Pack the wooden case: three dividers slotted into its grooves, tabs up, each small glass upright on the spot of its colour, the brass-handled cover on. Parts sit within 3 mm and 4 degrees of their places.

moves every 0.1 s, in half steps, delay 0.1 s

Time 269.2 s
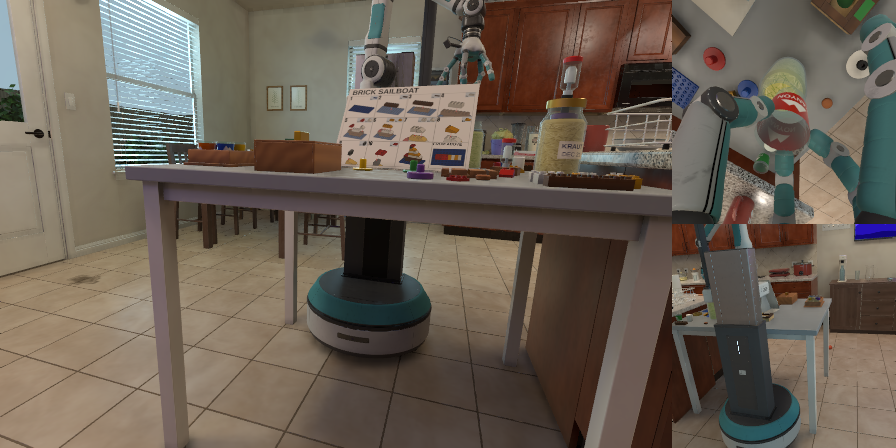C512 R613436573496599489558512580041t500473647i589471645m517523646r482525647l411471645e542328635

R420436420499480504500
R416434426499478504500
R411434430499480504500
R408438433499482504500
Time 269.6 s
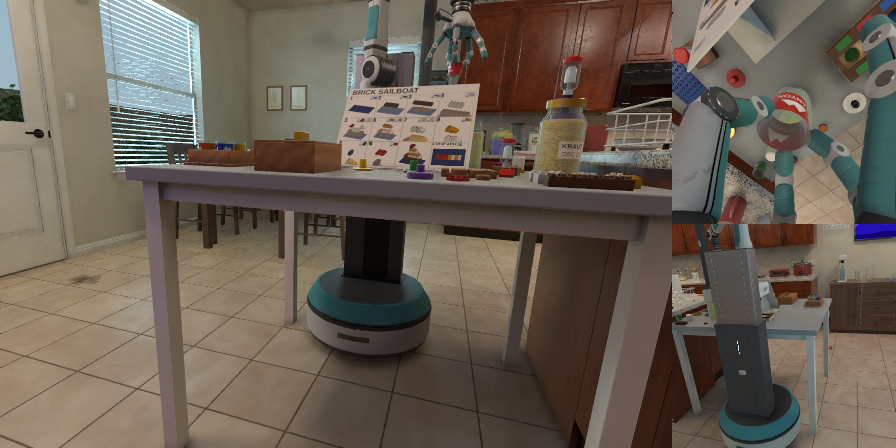C512 R595422557495599488544512589041t500473647i589471645m517523646r482525647l411471645e538328639

R402444435499482504500
R397452439499482504500
R389464445499486504500
R382478449499490504500
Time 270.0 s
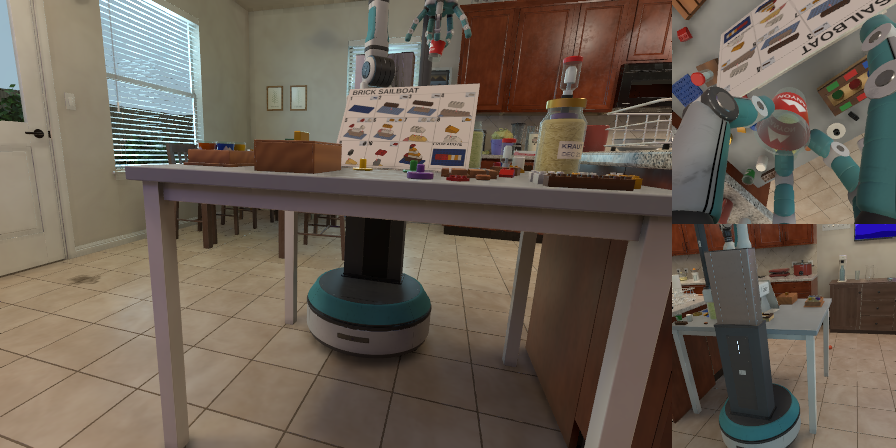C512 R574411543495599488531513594041t500473647i589471645m517523646r482525647l411471645e538328642

R378496457
R377514466
R378532474499506503500
R380546480499510503500
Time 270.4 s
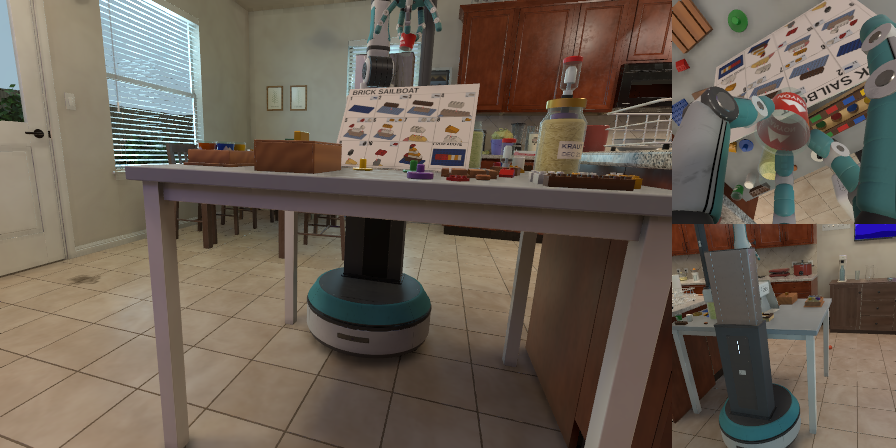C512 R548411535495599488528513595041t500473647i589471645m517523646r482525647l411471645e540328642

R382556485498514501500
R386562490497520499500
R387566494497524499500
R387568494498528501500
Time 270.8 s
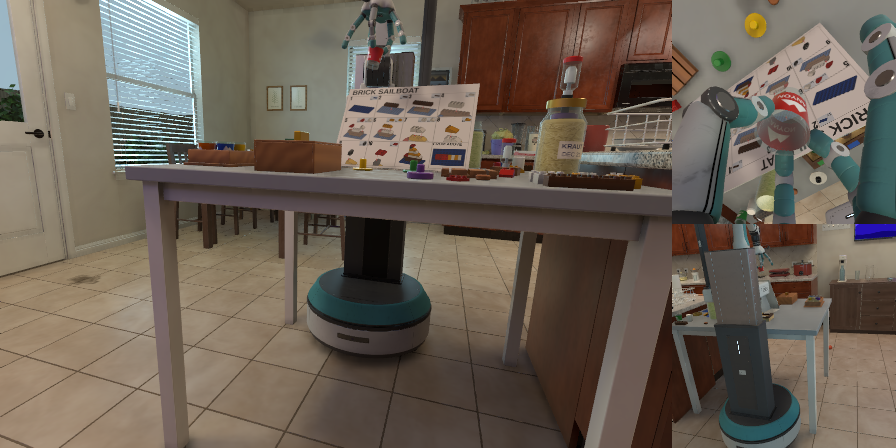C512 R524424532494599488539513591041t500473647i589471645m517523646r482525647l411471645e541328636

R387566494497534499500
R387564494497540497500
R385564493497546497500
R385562493497550497500
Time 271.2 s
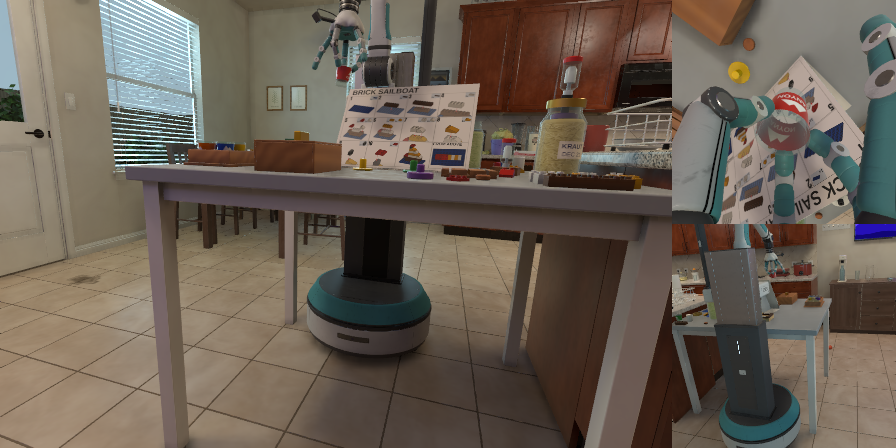C512 R500438530494599489561513578041t500473647i589471645m516523646r482525647l411471645e537329624

R385562493497554497500
R385562493494556496500
R385562493494558496500
R385564495494558496500
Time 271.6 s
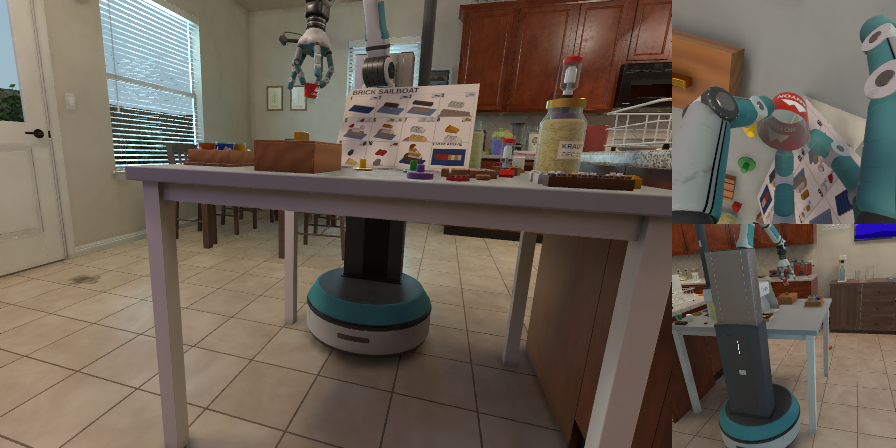C512 R475451528494599489587511548041t500473647i589471645m516523646r482525647l411471645e526333611

R387566494496556495500
R390568495497554497500m495495498
R390568495497552497500
R394566496495552498500
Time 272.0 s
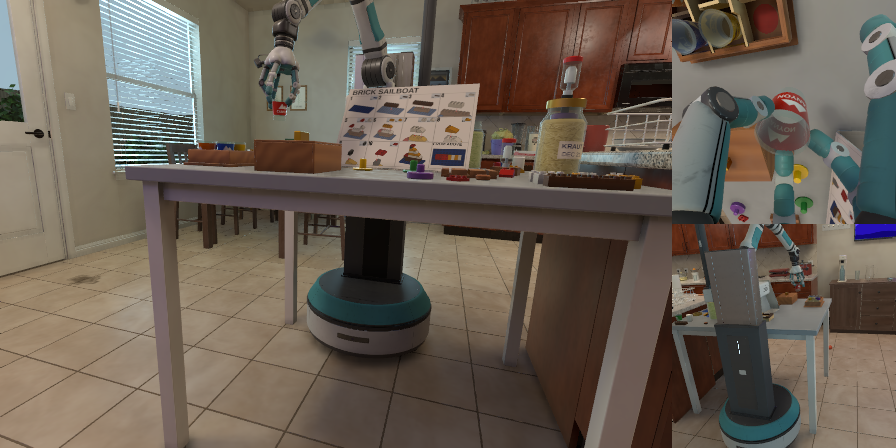C512 R449467527493599489600507505041t500473647i589471645m516523646r482525647l411471645e507345596

R408558497495546498500
R425548499497538497500
R449532499497526499500
R470518500498516501500
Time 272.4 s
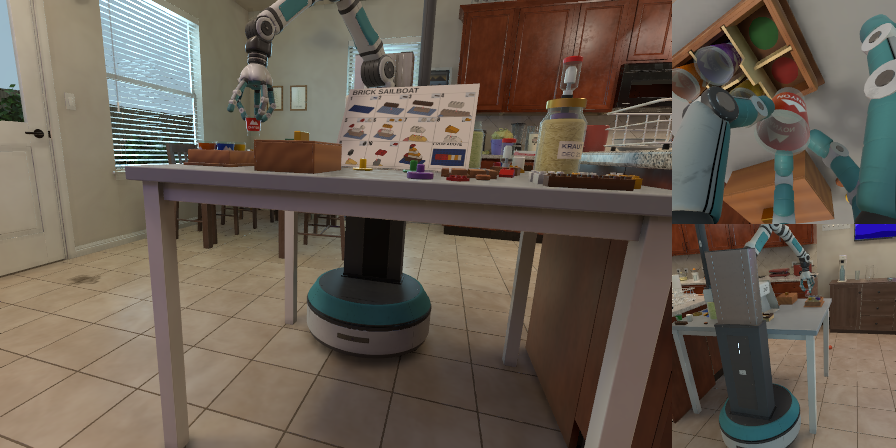C512 R432478526493599489597504477041t500473647i589471645m516523646r482525647l411471645e495355591

R488506502498508501500
hold
hold
hold
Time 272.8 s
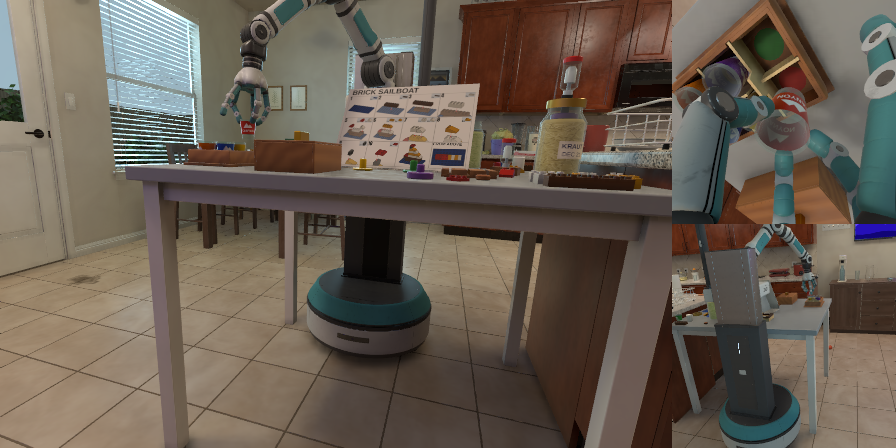C512 R430479526492599489596504474041t500473647i589471645m516523646r482525647l411471645e494356591

hold
R503498501
hold
R503498501
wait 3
R500512500m497494497r507490495
R498530501
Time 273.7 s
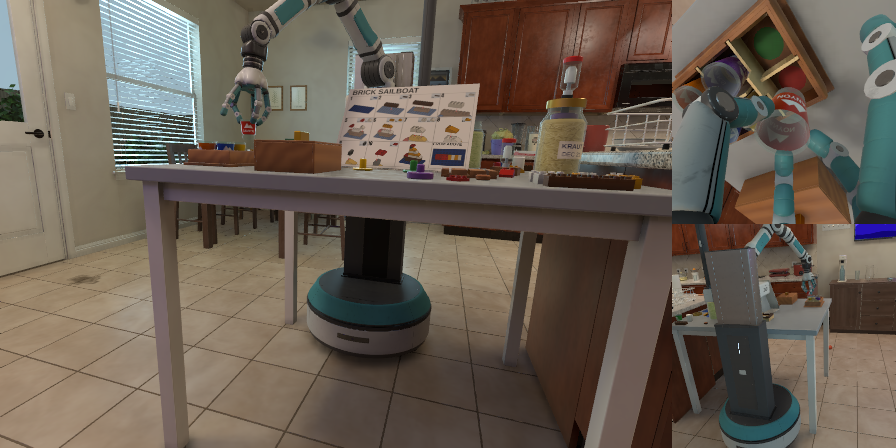C512 R430479526492599489596505474041t500473647i589471645m516523646r482525647l411471645e494357590

R498548501497500499500
R500558500
R501554502
R503544501t499508497m497496498r505493497
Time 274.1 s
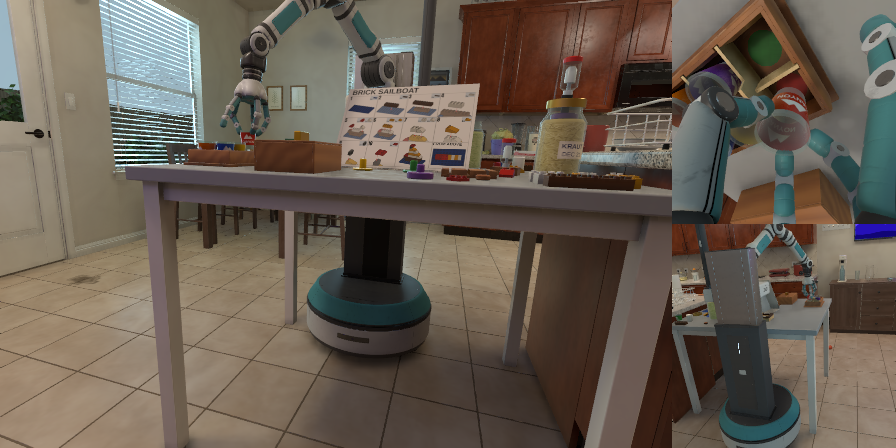C512 R430489525493599488596504474041t500473647i589471645m517523646r483525647l411471645e491361588

R501528502t500503499m499499499r502498499
R501516502t500499500m500501500r499500500
R501506502r499500500
Rt500499500m500501500r499500500
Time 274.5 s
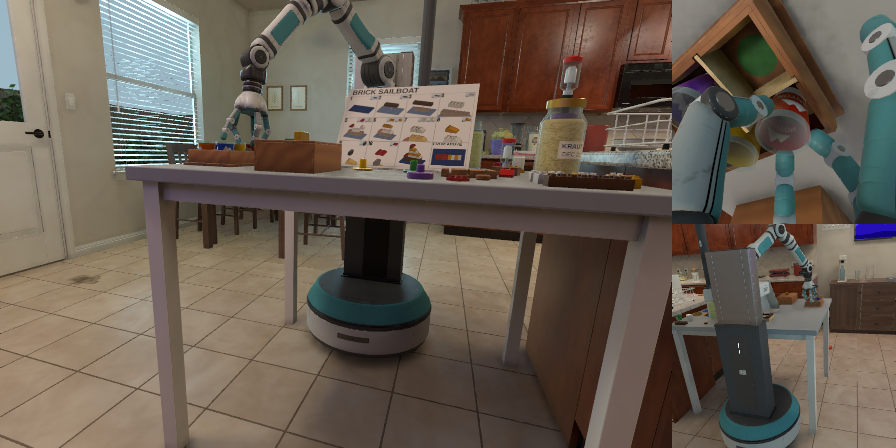C512 R430496525493599488596504474043t500472648i589471645m517524646r482526647l411471645e489365586

Rt500499500m501501500r500501500
Rt500497500m502502500r498502500
Rt500494499i508497496m503504500r497504499l492497496
Ri513496492r498503499l487496492
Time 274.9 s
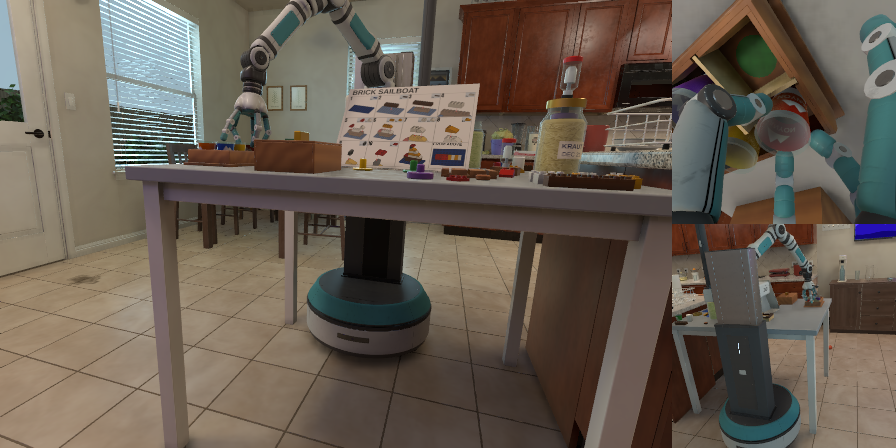C512 R430496525493599488596504474049t500469647i591471645m519526646r480528647l409471645e489366586

Rt500497499i516494489m501502500r499501499l487496492
R503496501i515495489r501499500l488496491
R503484501r501498500l488496491
R503472501t500497500i507498494m502502500r499501500l490497492
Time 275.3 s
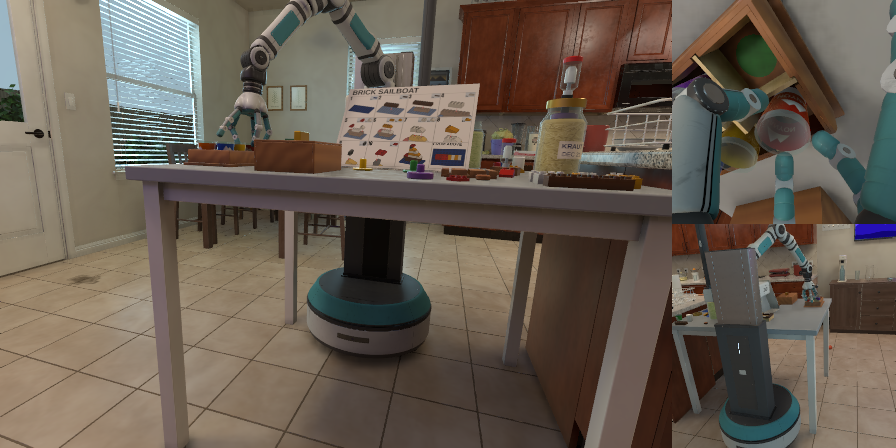C512 R430496525493599488596504474053t500466646i607465634m520528646r479529646l396466636e489365586

R515462499t500496500i504499496m502503500r498502500
R534456494
R567452486500498500500l498499498
R595452481l497499497
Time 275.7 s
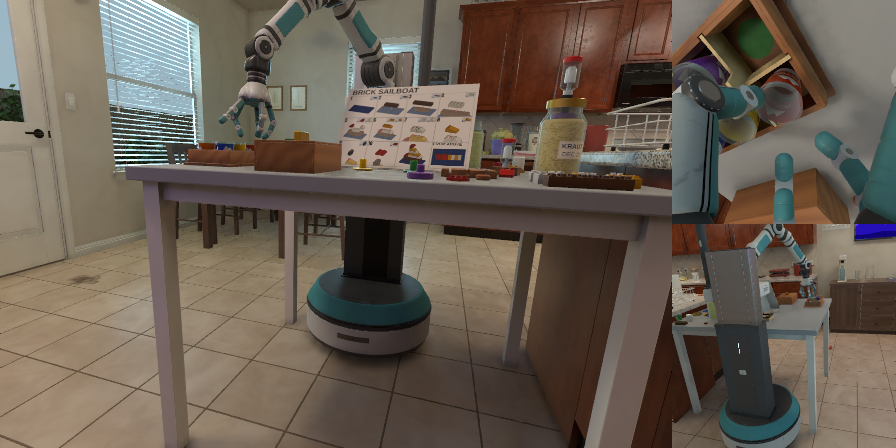C512 R435488524493599487596504474059t500462646i612464630m522530646r478530646l390464631e493360587

R611454477
R615456478l499500499
R618458479500498500500l499499498
R618460481500496500500l498499498
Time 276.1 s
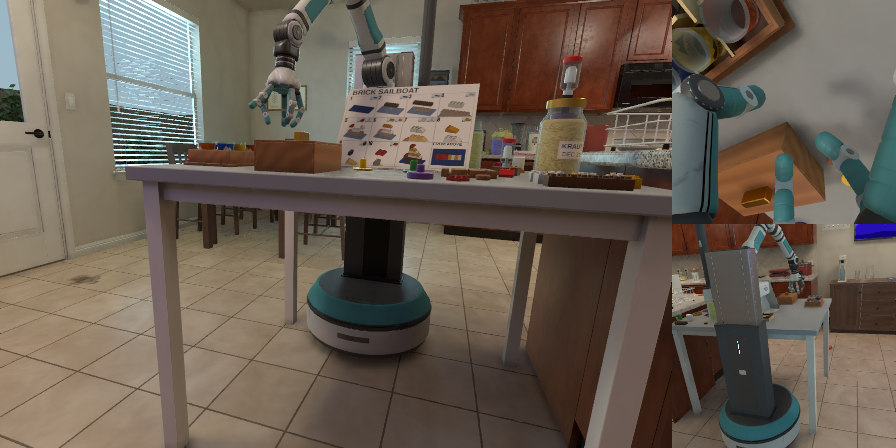C512 R459478519492599487597504474060t500462646i612464629m522531646r478531646l389464631e506350589

R617462483502496499500
R618460485502494499500l498499498
R616456486500492500500l499500499
R616454486499492498500
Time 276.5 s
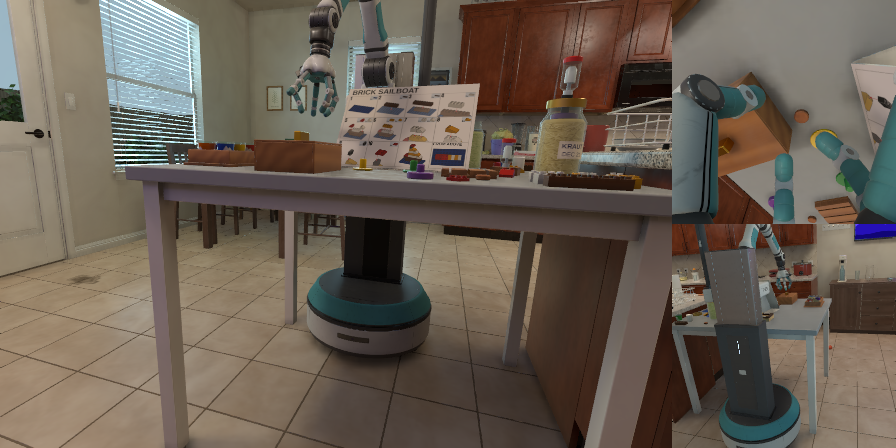C512 R485470515492599488597506478060t500462646i612464629m522531646r478531646l387463629e520342593

R612448485501490497500
R608442482502490499500
R606438481500490500500
R606436481500490500500
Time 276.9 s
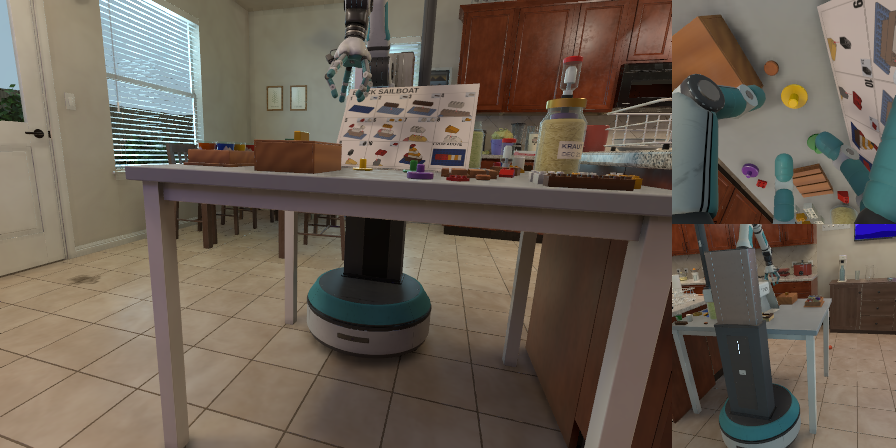C512 R510458511492599488599506485060t500462646i612464629m522531646r478531646l387463629e531337599

R605432484502490499500
R603432486502492499500
R604434492
R606438498499496498500
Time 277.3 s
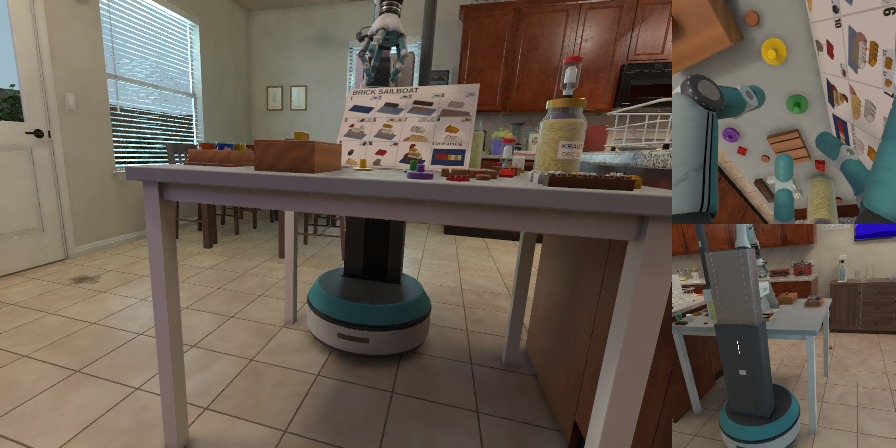C512 R533444507492599488599507491060t500462646i612464629m522531646r478531646l387463629e539334604

R608440506499498498500
R610444516501502497500
R611448524499506498500
R609454531499508498500
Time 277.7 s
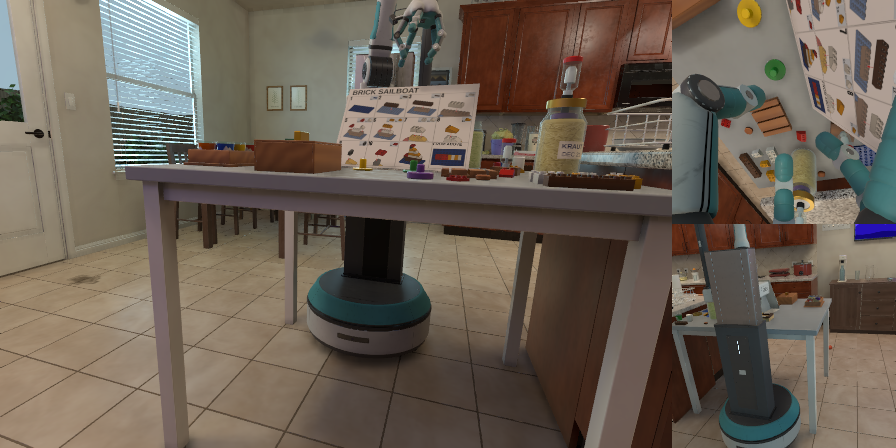C512 R561430510492599488599507490060t500462646i612464629m522531646r478531646l387463629e546332611

R611458537499510498500
R612464540501510497500
R612472545501512496500
R612478547499512496500
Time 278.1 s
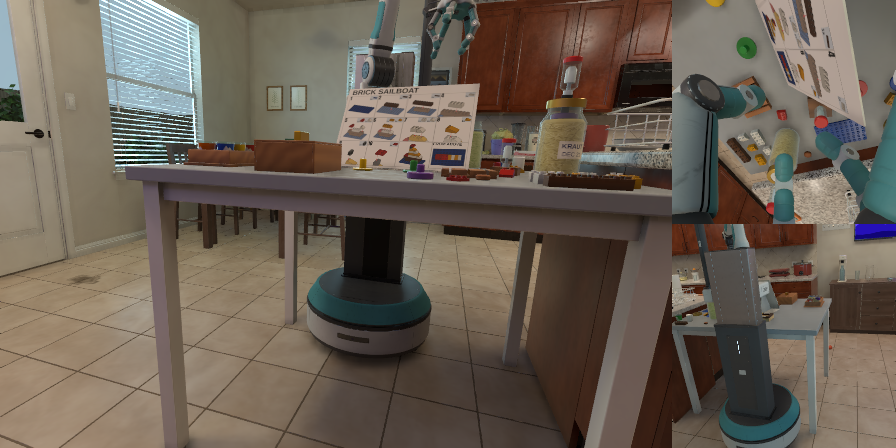C512 R583423517492599488598506483060t500462646i612464629m522531646r478531646l387463629e549331614

R613488548499512496500
R613500548499512498500
R614516546501512497500
R611532543501510497500
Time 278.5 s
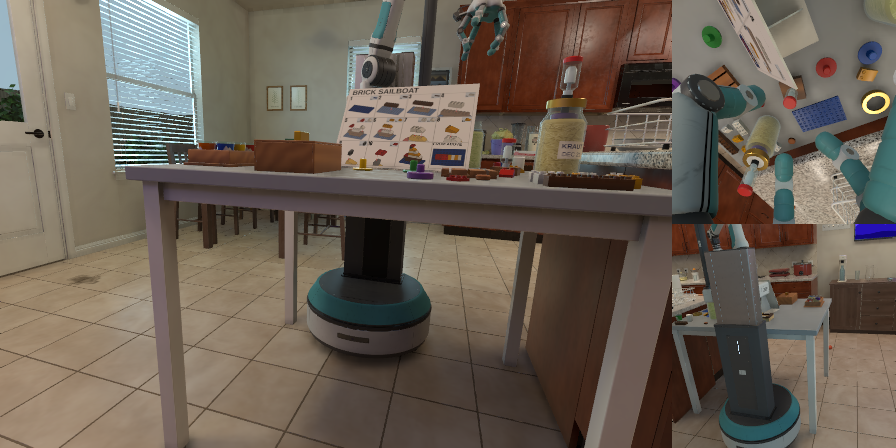C512 R608422527492599488596505474060t500462646i612464629m522531646r478531646l387463629e555332615

R605546539
R600560534499502496500
R593572533
R587580535
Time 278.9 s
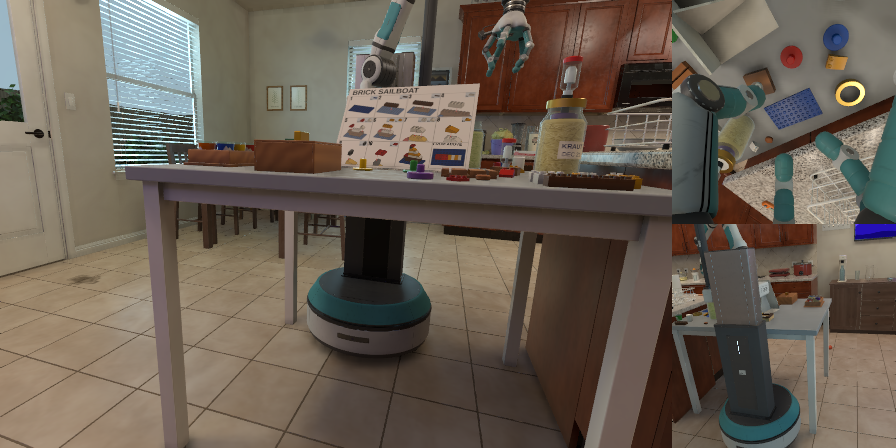C512 R631433535492599488595504470060t500462646i612464629m522531646r478531646l387463629e566336610

R579586537502498499500
R575588543502496499500
R573586548499494498500
R571582555499494498500
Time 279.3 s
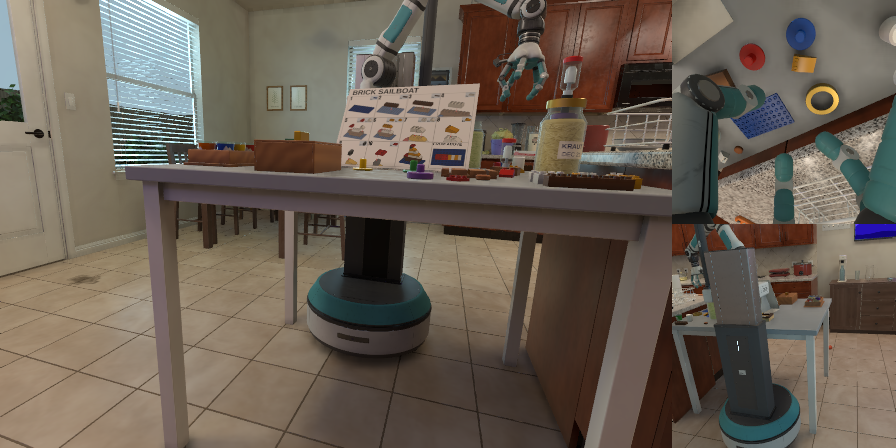C512 R649452543492599488596504472060t500462646i612464629m522531646r478531646l387463629e579343606

R571580562500494500500
R572578563502494499500
R576572564502494499500
R580566563
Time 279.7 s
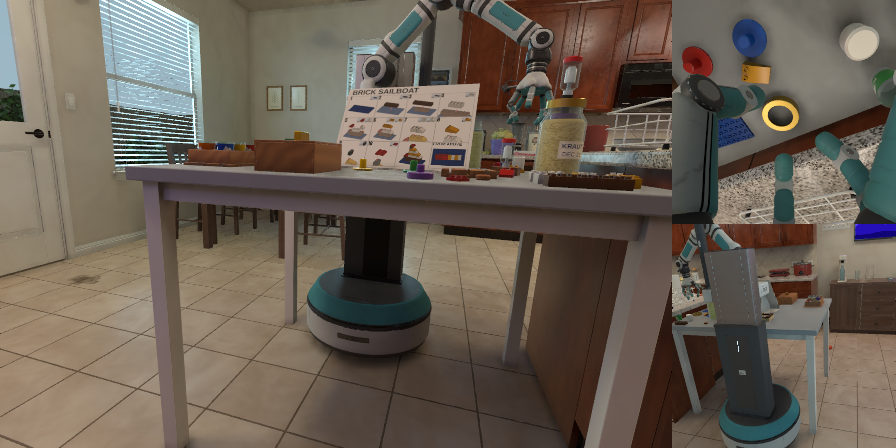C512 R668472558492599488597505476060t500462646i612464629m522531646r478531646l387463629e597355606

R584564563499498498500
R586560561
R579554554
R566546546
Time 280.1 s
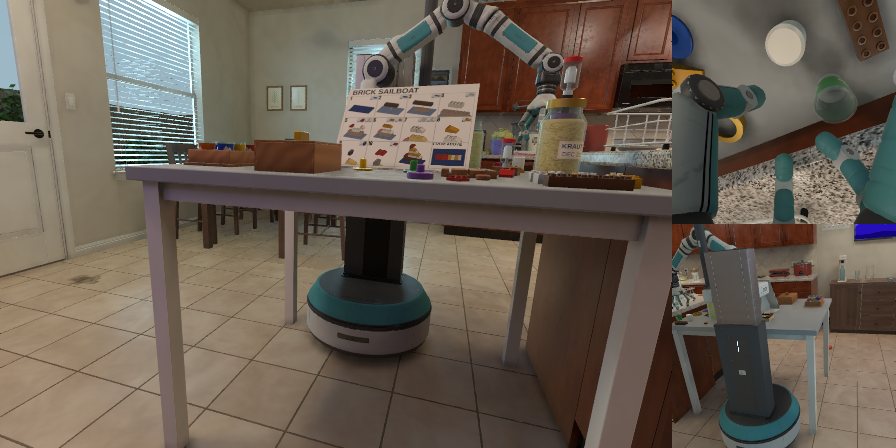C512 R686486571492599488597505477060t500462646i612464629m522531646r478531646l387463629e610369609

R546532532
R526518520
R510508509
hold
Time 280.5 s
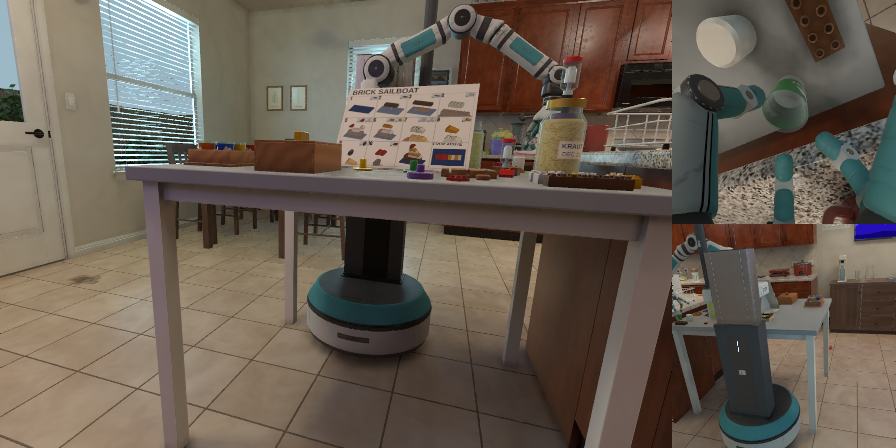C512 R694491576492599488597505477060t500462646i612464629m522531646r478531646l387463629e615376611

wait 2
R498498501
hold
R496498501
hold
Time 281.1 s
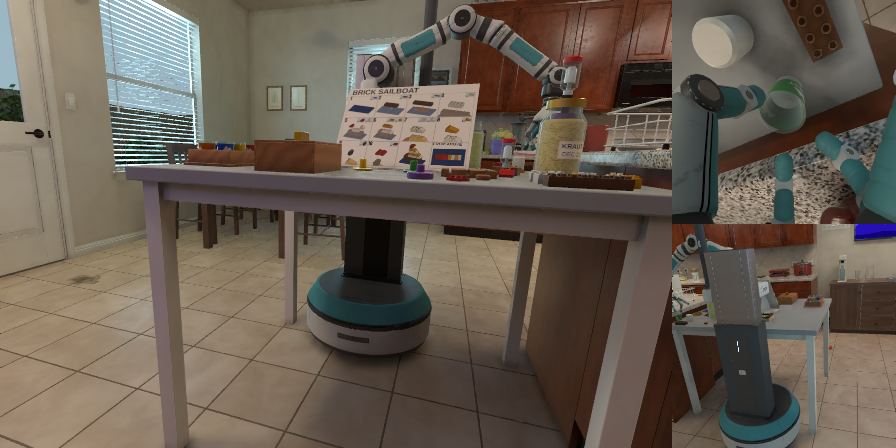C512 R694491576493599488597504477060t500462646i612464629m522531646r478531646l387463629e615375611

R496496499
hold
hold
hold
R498510501
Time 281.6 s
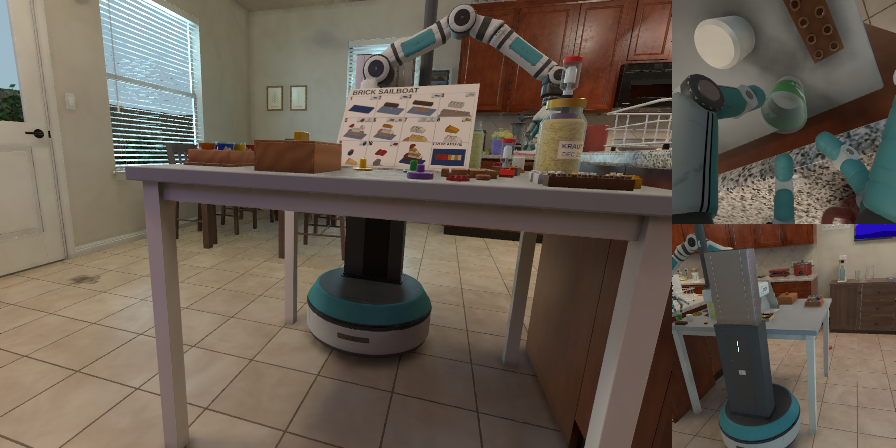C512 R693491576493599488597504477060t500462646i612464629m522531646r478531646l387463629e615375611

R497522499t500501500m499499500r501499500
R497526499t500505500m497496500r503496500
R498524501
R496520501t500505500m498496500r503496500
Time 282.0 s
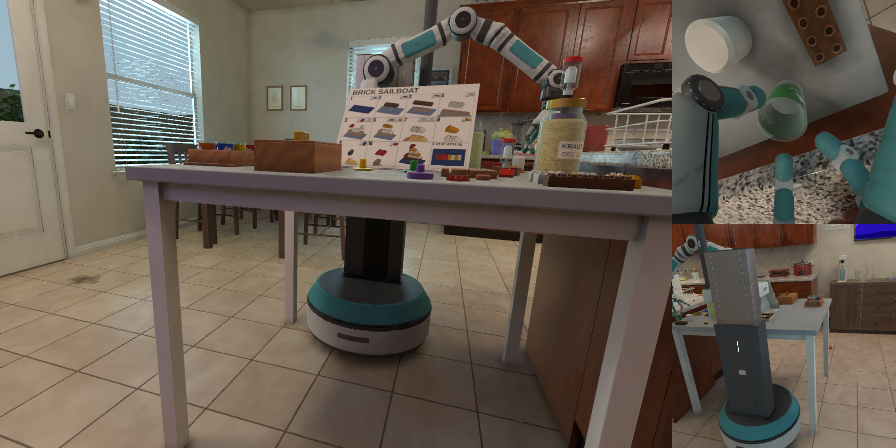C512 R693495576493599488597504477057t500463646i612464629m521530646r479530646l387463629e616377611

R496514501t500505500m497496500r503496500
Rt500505500m497496500r503496500
Rt500505500m497496500r503496500
Rt500499500m497496500r499500500
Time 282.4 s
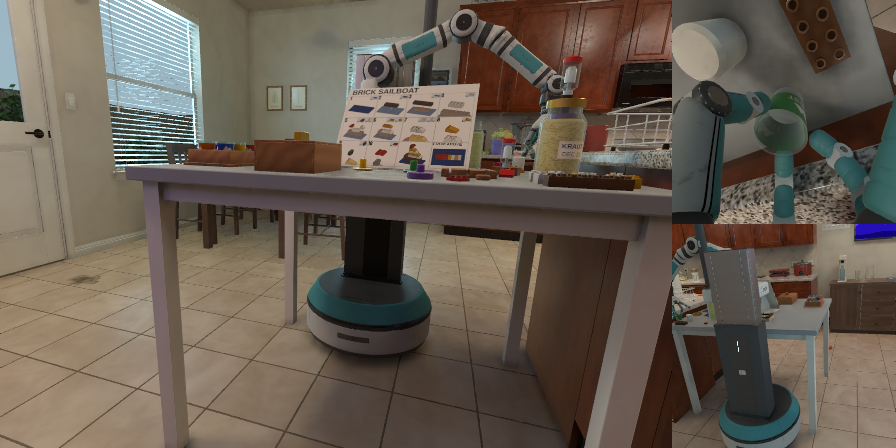C512 R693498576493599488597505477046t500469647i612464629m518525646r482525647l387463629e617379611

Rm497496500r499500499
Rt500502499m500499500r501498499
Rt500507498i500500501m499499499r504495498l501500501
Rt500511497i498501502m498497498r505493498l505502504
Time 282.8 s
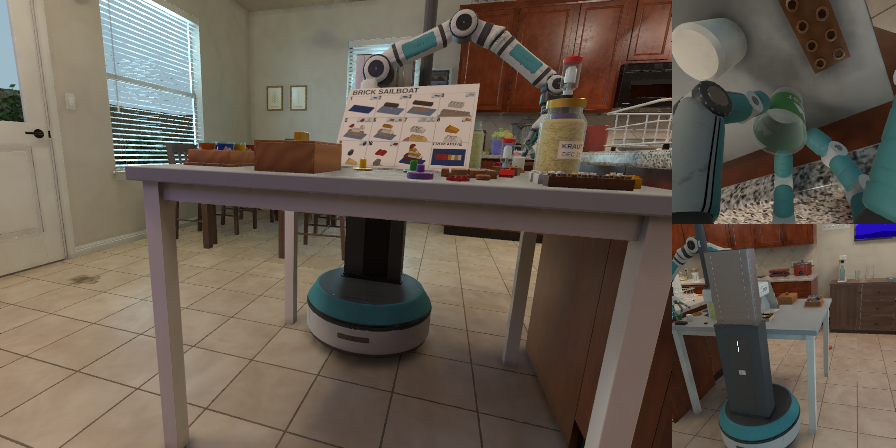C512 R693498576493599488597504477044t500468647i612464629m516522647r481525647l387463629e617379611

Rt500511496i494502505m496495497r506492497l506502505
R497496499i494502505m496494497r505491497l506502505
R497482499i494502505l506502505
R496460499i494502505l506502505
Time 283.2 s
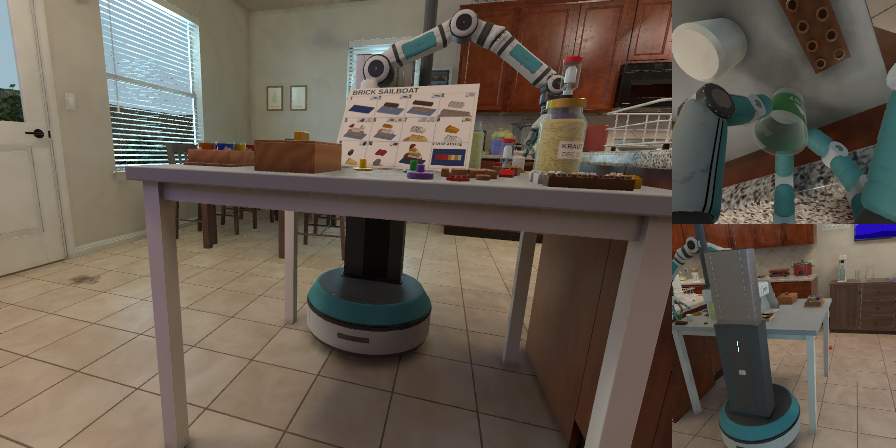C512 R693498576493599488597505477042t500471647i608465633m516522646r482525647l393465634e616378611

R488426496499504498500i494502505l506502504
R474398488499510498500i494502504l506502504
R452392479499516498500i494502504l506502504
R432400471499520498500i493502504r505490496l507502504
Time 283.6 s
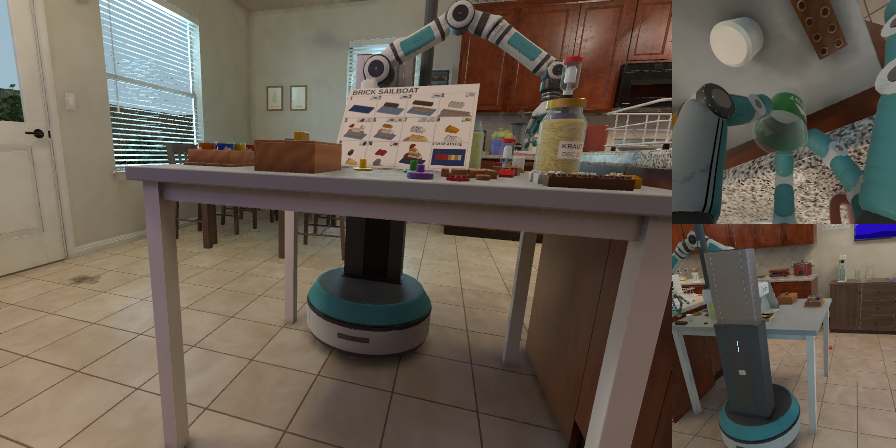C512 R690481574493599488596503472042t500471647i601468639m516522646r482525647l400468640e608365611

R413412465499522498500i493502504l507502504
R402424463499522498500i493502504
R394434466500520500500i494502503l504501502
R389438470498518501500
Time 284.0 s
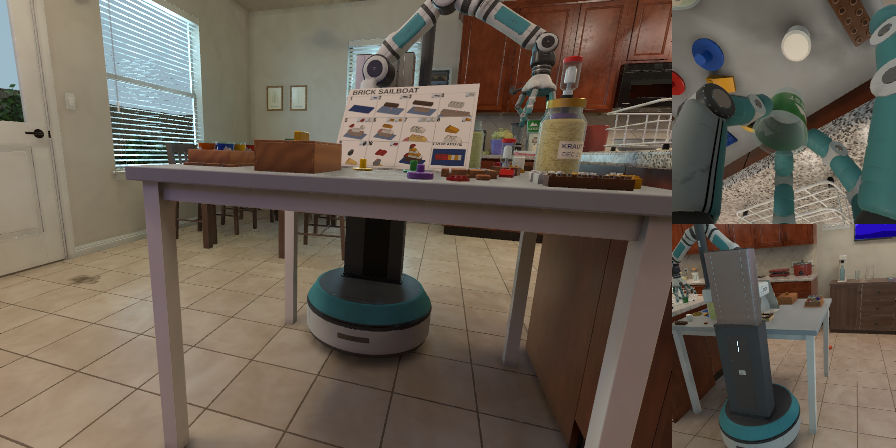C512 R673465568494599488591501459042t500471647i594470643m516522646r482525647l407470643e596352611

R386442473498516501500
R386444477500516500500i498500501m496495498l502501501
R385442482500516500500
R387438488497518499500
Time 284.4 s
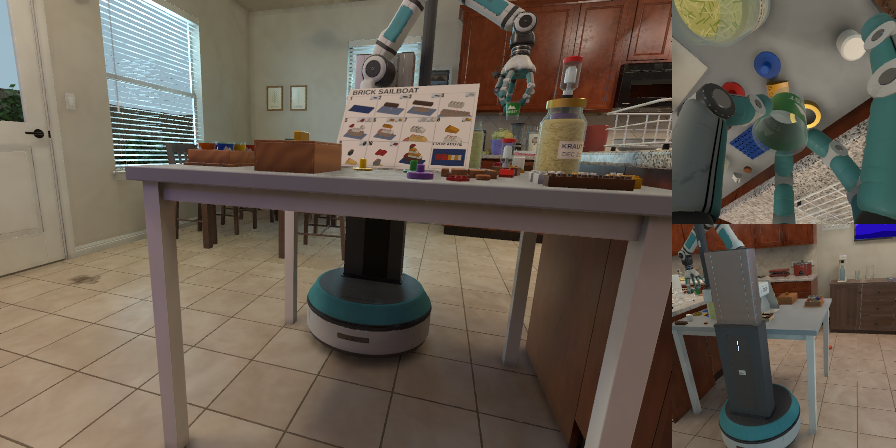C512 R649452562493599489585500448042t500471647i590471645m516522646r482525647l409470645e577339614

R389434493497524499500
R390430497497526499500
R393426498499528498500
R395424497499532498500
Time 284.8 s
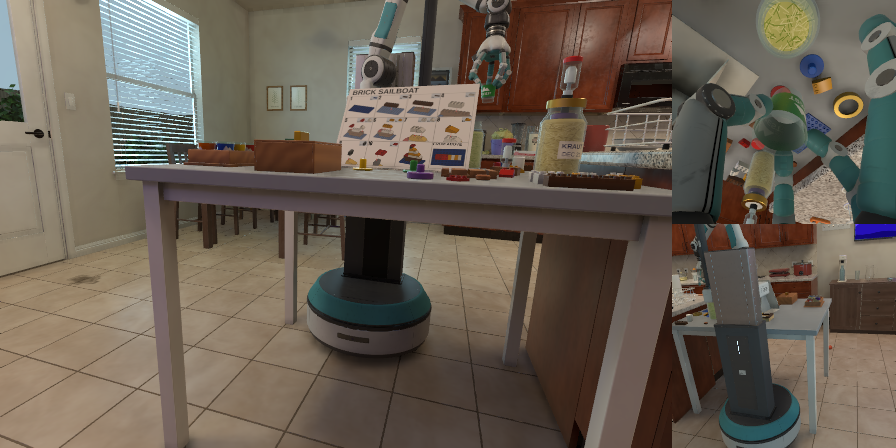C512 R625438559493599488575497434042t500471647i589471645m515522646r482525647l410471645e557331623

R397424490497532499500
R396426482498528501500
R396434470500524500500
R395440457498520501500
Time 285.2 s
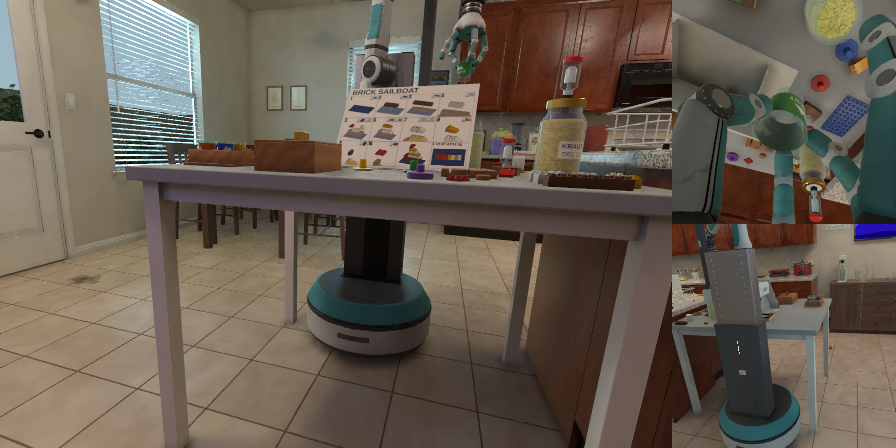C512 R602422558493599489559495419042t500471647i589471645m515522646r482525647l410471645e541328636

R394448447498514501500
R392458441498508501500
R388472438t500508497r505489496
R387482439501500502500
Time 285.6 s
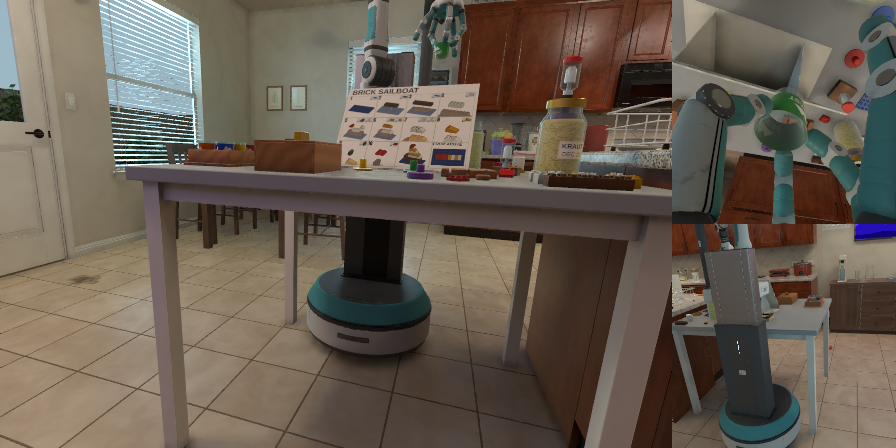C512 R579412547493599489550494413042t500471647i589471645m515522646r482525647l410471645e537328642

R383496442501496502500
R380510445499492503500
R381522452499488504500
R381530460499484504500
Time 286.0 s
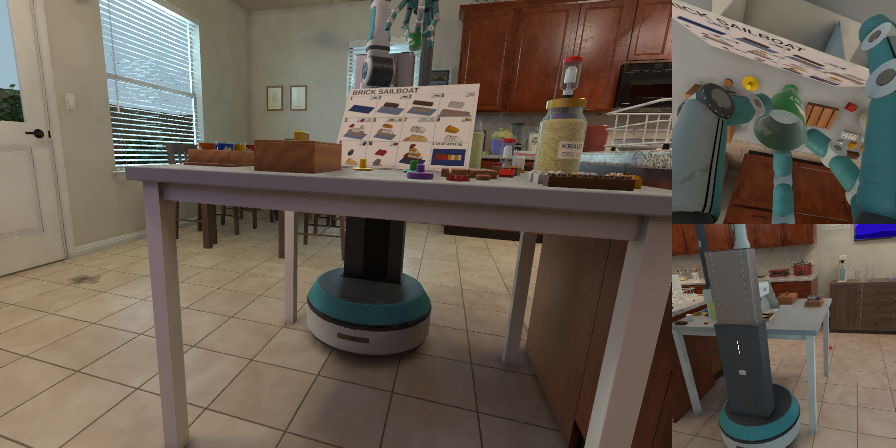C512 R552411533493599489553495415042t500471647i589471645m515522646r481524647l410471645e541328638

R381540464501482504500
R381546471501482504500
R382550474499482504500
R382554481499480504500m498496498r506490495
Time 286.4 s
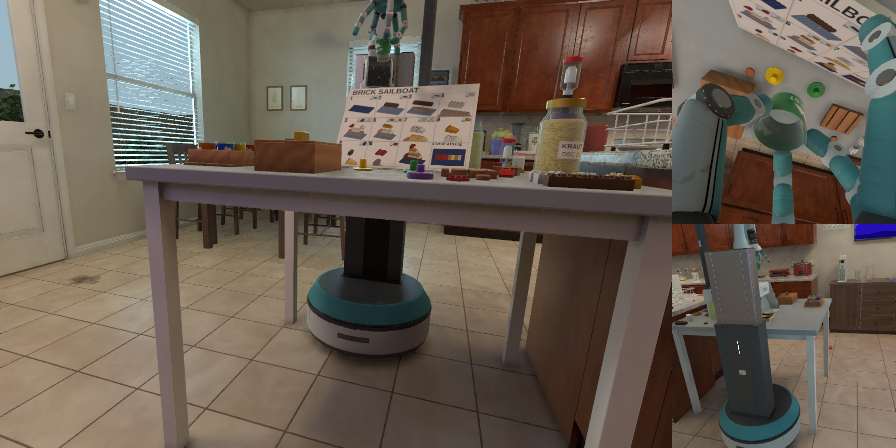C512 R529419527493599490562496422042t500471647i589471645m515522646r481524647l410471645e540328631

R384558484501480504500
R383560489501482504500
R385562495499484504500
R386564501499484504500
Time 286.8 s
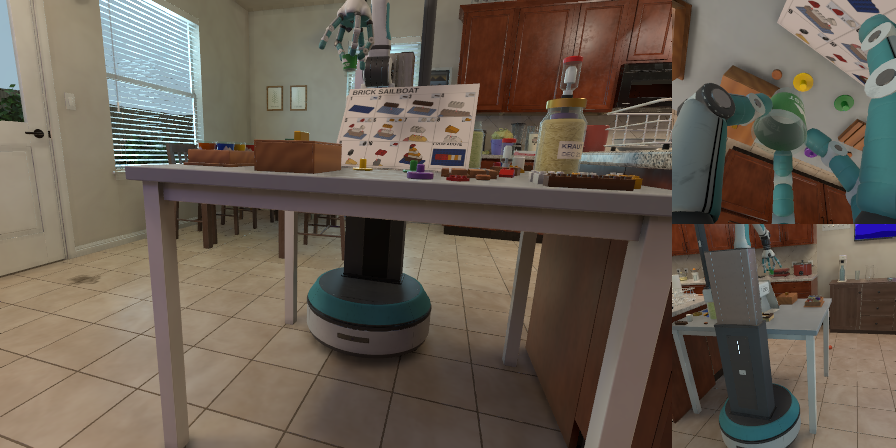C512 R502433523493599490573498432041t500470647i589471645m516521646r482524647l410471645e534330617

R386564507501484504500
R387564511501486504500
R386562514499486504500
R385560516499486504500
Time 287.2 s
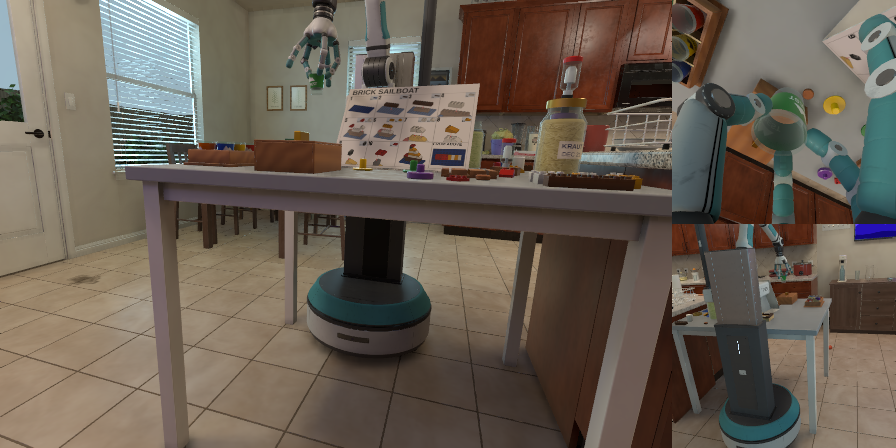C512 R481446524492599490580500439041t500470647i589471645m516521646r482524647l410471645e527333609

R385558516501486502500
R383556517501486502500
R382552515501486504500
R381550513501486504500
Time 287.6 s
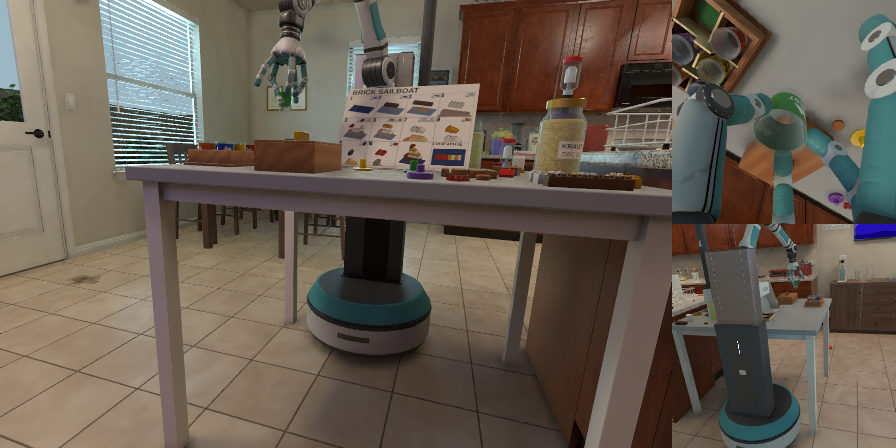C512 R456458528492599489585501448041t500470647i589471645m516521646r482524647l410471645e513340601

R381552511501484504500
R384552510501484504500
R400552504499486504500
R417550500499490503500
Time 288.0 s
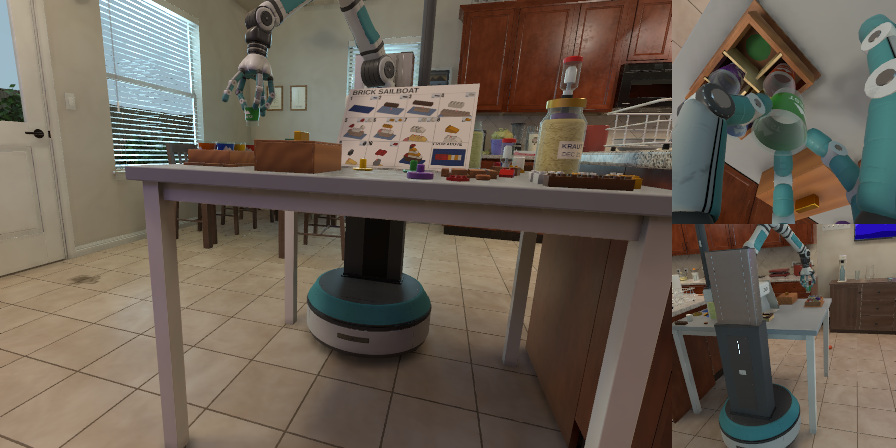C512 R430470530492599490591503458041t500470647i589471645m516521646r482524647l410471645e497351595

R444540497501492502500
R468526499
R489512500499498503500
R498502501
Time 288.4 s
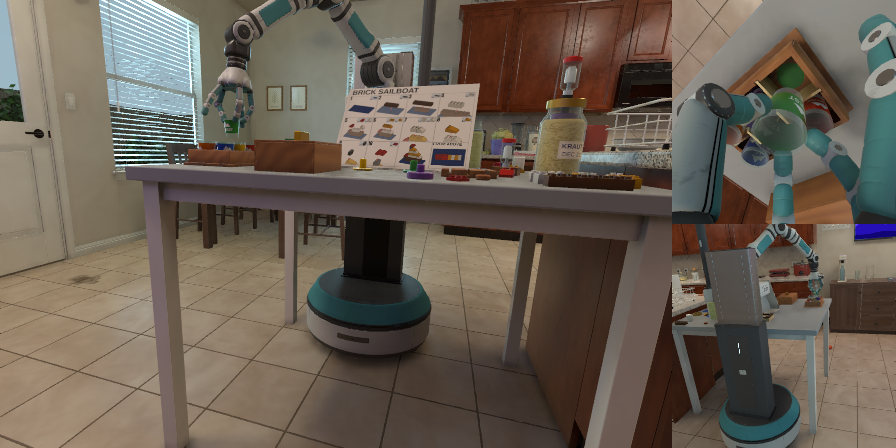C512 R416479530492599490593504464041t500470647i589471645m516521646r482524647l410471645e487362591

hold
hold
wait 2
R504496501
hold
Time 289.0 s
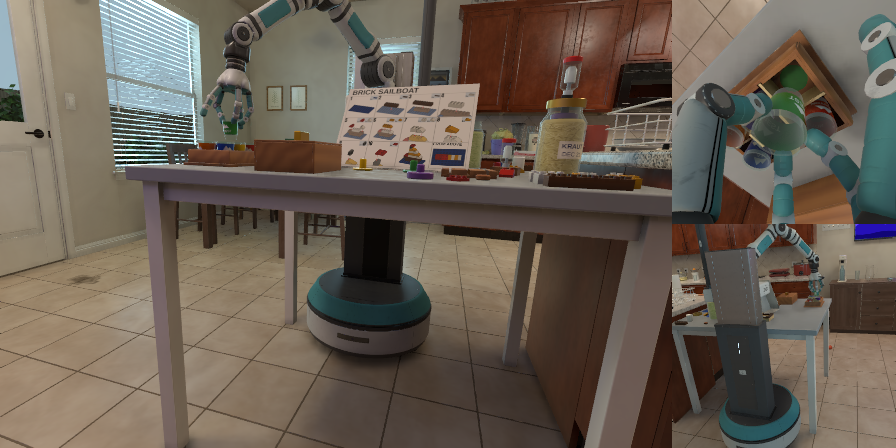C512 R416479529492599489593504464041t500470647i589471645m516521646r482524647l410471645e487362591

hold
R503498503
hold
hold
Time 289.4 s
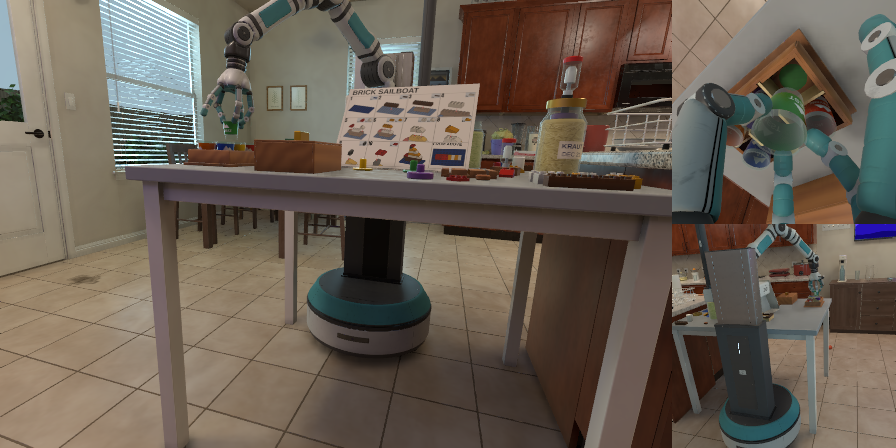C512 R417479529491599489593504464041t500470647i589471645m516521646r482524647l410471645e488362591

R501512502m499496498r505490495
R501530504499500503500
R501548504
R501558504
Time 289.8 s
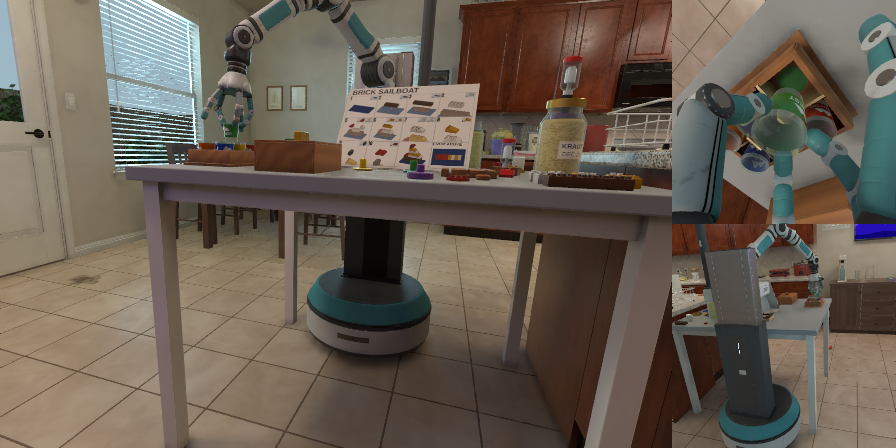C512 R416483530491599489593505464041t500470647i589471645m516521646r482524646l410471645e487363591

R501554502
R501542502t500507497m498498499r504492497
R503526501t500502499m499499500r501497499
R503516503t500499500m500501500r500501500
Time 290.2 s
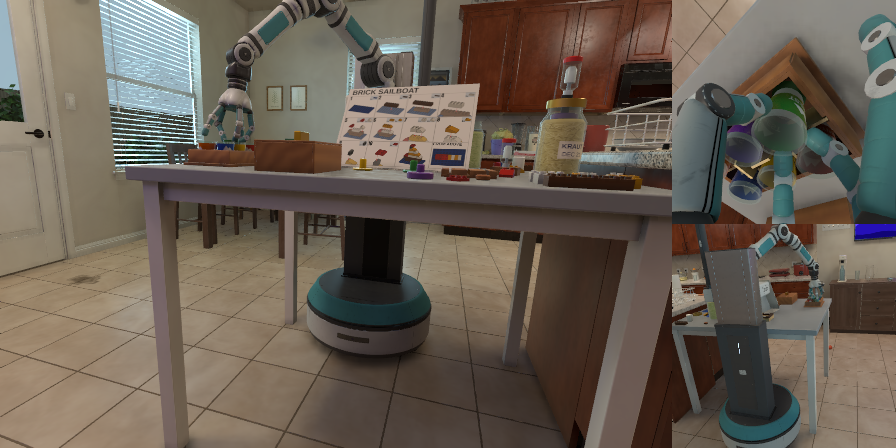C512 R416494530491599489593505464041t500470647i589471645m516521646r482524646l410471645e484369588

Rm501501500
Rr500501500
Rt500499500m501501500r499501500
Rt500497500m502503500r498502500
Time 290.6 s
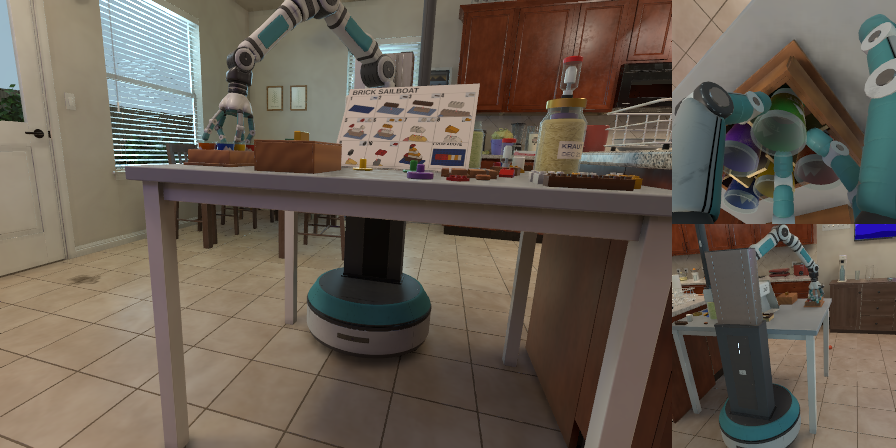C512 R417497530490599489593505464044t500469647i589471645m517522646r481525647l410471645e483370588

Rt500496500
Rt500497500i504499498m502503500l496499498
Rt500499500i513496493m502503501r500501500l487496492
R500486500i516495490r501500500l482494489
